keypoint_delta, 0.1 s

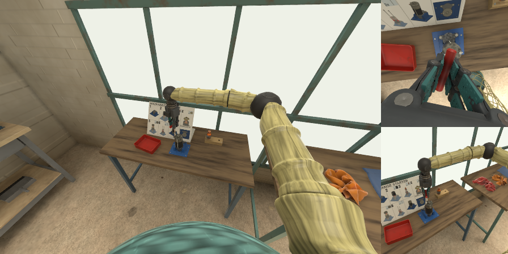R -113 554 680, 1 100 1, 78 0 -62, 14. Camera 821, 0 64 76, 100 0 0

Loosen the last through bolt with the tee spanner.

R500500500507501482493500515
